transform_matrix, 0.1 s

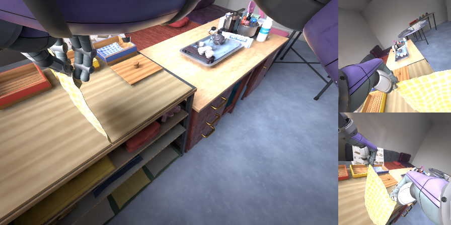R 403 167 293, 21 22 -95, 96 -21 17, 0, tips 14 50 122, 22 52 126, 4 52 128, -12 47 122. L 544 298 292, 11 -15 -98, -85 50 -17, 0, tips 14 -49 122, 23 -53 126, 2 -50 127, -13 -47 122. Base. Head 0 50. Camera 197 0 434, 64 0 -77, 0 -100 0
right matrix: 0.161 0.963 0.215 0.403 0.952 -0.209 0.223 0.167 0.260 0.169 -0.951 0.293; gripper: 0.000; thumb: 0.014 0.050 0.122; index: 0.022 0.052 0.126; middle: 0.004 0.052 0.128; ring: -0.012 0.047 0.122
left matrix: -0.516 -0.850 0.108 0.544 -0.854 0.499 -0.147 0.298 0.071 -0.168 -0.983 0.292; gripper: 0.000; thumb: 0.014 -0.049 0.122; index: 0.023 -0.053 0.126; middle: 0.002 -0.050 0.127; ring: -0.013 -0.047 0.122
base: 0.000 0.000 0.000
head: 0.002 0.872

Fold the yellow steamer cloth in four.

right thumb: 0.021 0.084 0.099; index: 0.018 0.024 0.111; middle: 0.005 0.035 0.117
left matrix: -0.516 -0.850 0.109 0.544 -0.854 0.500 -0.146 0.298 0.070 -0.168 -0.983 0.292; thumb: 0.021 -0.084 0.099; index: 0.018 -0.024 0.111; middle: 0.005 -0.035 0.117
head: 0.001 0.872
